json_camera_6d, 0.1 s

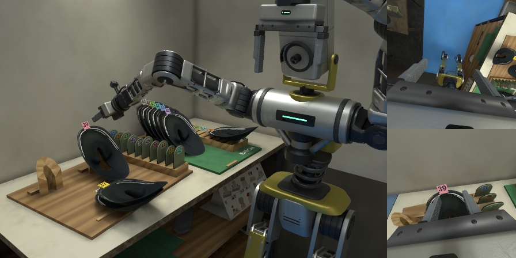R -376 -48 1374, -71 35 61, 55 -26 79, 52. L 183 -118 669, -1 95 31, -78 -21 60, 110. Base. Camera 628, 1 -95 -31
{"right": {"position": [-0.376, -0.048, 1.374], "rotation": [-0.442, -0.897, 0.008, 0.550, -0.264, 0.792], "gripper": 0.052}, "left": {"position": [0.183, -0.118, 0.669], "rotation": [-0.630, 0.238, -0.739, -0.776, -0.205, 0.596], "gripper": 0.110}, "base": [0.000, 0.000, 0.000]}

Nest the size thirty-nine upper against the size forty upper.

{"right": {"position": [-0.403, -0.038, 1.365], "rotation": [-0.439, -0.898, -0.004, 0.538, -0.267, 0.799], "gripper": 0.052}, "left": {"position": [0.183, -0.118, 0.669], "rotation": [-0.630, 0.238, -0.739, -0.776, -0.206, 0.596], "gripper": 0.110}, "base": [0.000, 0.000, 0.000]}
